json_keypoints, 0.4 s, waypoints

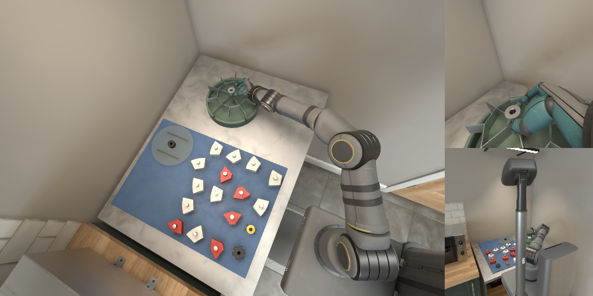R 612 -405 109, 78 24 -58, 27 -96 -4, 13, tips 11 22 104, 13 58 105, 5 38 52. Base. Camera 344 71 855, 24 -28 -93, -90 -43 -10
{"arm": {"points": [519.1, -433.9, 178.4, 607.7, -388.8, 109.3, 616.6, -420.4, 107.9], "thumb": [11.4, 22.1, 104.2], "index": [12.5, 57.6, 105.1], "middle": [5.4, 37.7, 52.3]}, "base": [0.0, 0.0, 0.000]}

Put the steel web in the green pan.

{"arm": {"points": [519.0, -434.2, 167.9, 609.4, -395.3, 98.5, 614.8, -414.6, 97.7], "thumb": [15.5, 39.9, 99.0], "index": [15.3, 39.8, 99.2], "middle": [5.4, 37.7, 52.2]}, "base": [0.1, -0.1, 0.000]}
